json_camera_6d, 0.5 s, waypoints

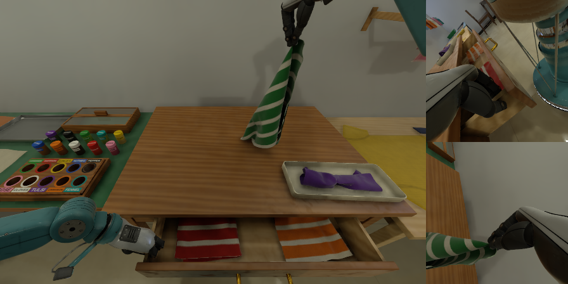R 208 -263 406, 28 44 86, -55 -66 51, 0, tips 14 45 125, 21 50 126, 3 48 126. L -185 316 452, 1 74 67, -100 0 0, 4, tips 15 -38 124, 22 -57 125, 5 -58 124. Base. Head 0 42. Camera 1307, 0 -74 -67
{"right": {"position": [0.208, -0.263, 0.406], "rotation": [-0.785, 0.616, -0.060, -0.553, -0.655, 0.514], "gripper": 0.000, "thumb": [0.014, 0.045, 0.125], "index": [0.021, 0.050, 0.126], "middle": [0.003, 0.048, 0.126]}, "left": {"position": [-0.185, 0.316, 0.452], "rotation": [0.000, 0.672, -0.740, -1.000, 0.004, 0.004], "gripper": 0.004, "thumb": [0.015, -0.038, 0.124], "index": [0.022, -0.057, 0.125], "middle": [0.005, -0.058, 0.124]}, "base": [0.000, 0.000, 0.000], "head": [0.001, 0.734]}

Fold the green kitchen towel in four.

{"right": {"position": [0.209, -0.263, 0.406], "rotation": [-0.785, 0.617, -0.060, -0.554, -0.655, 0.514], "gripper": 0.000, "thumb": [0.019, 0.077, 0.110], "index": [0.019, 0.029, 0.115], "middle": [0.005, 0.037, 0.119]}, "left": {"position": [-0.185, 0.317, 0.451], "rotation": [-0.002, 0.669, -0.743, -1.000, 0.002, 0.005], "gripper": 0.000, "thumb": [0.018, -0.059, 0.115], "index": [0.019, -0.042, 0.118], "middle": [0.005, -0.052, 0.121]}, "base": [-0.022, 0.001, 0.001], "head": [0.001, 0.735]}
